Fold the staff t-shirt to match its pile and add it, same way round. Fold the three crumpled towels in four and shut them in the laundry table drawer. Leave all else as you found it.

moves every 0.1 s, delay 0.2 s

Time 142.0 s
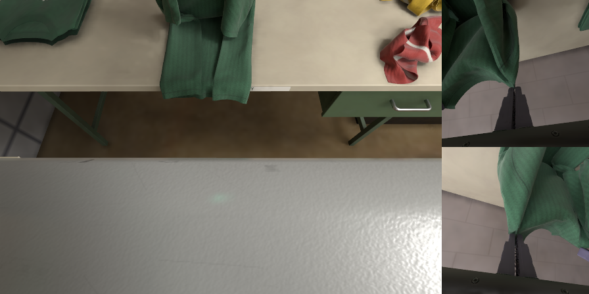C566 R510543407468547582407500464003e588529302 L460543407519546587402500521002e395519294 E500566

R503517486504488502500 L502517486504502499500
R502517484504492502500 L501518484504502499500
R500518482503497502500 L501518483504501499500
R499518482503500502500 L500518482504500499500
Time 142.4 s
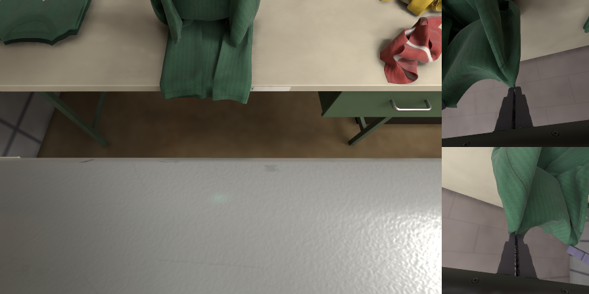C566 R511550401453540578414500448003e598536296 L461550401522540589403500525002e389525290 E500566

R499518482503500502500 L500518482504500499500
R500518482503500502500 L500518482504500499500
R500518482503500502500 L500518482504500499500
R500518482503500502500e508517489 L500518482504500499500
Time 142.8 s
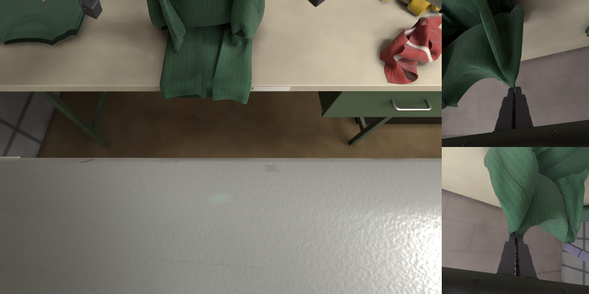C566 R511558392451535580415500448003e603545292 L461559393523534591403500525002e384533286 E500566

R500518482503500502500 L500518483503500499500
R500519482503500502500 L500518483504500499500
R500518483503500502500 L500518482504500499500
R499517483503500502500e499535482 L500517483504500499500
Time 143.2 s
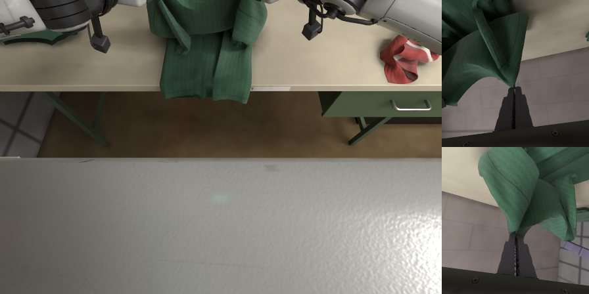C566 R511566384450530581415500448003e606554286 L461566385524529593403500525002e381540282 E500566

R498516484503499502500e489554474 L500515484504500499500
R499517484503499502500e478566464 L500516483504500499500
R501518482504500502500e471565456 L500518482504500499500
R501520481504501502500e469557453 L500520481504500499500
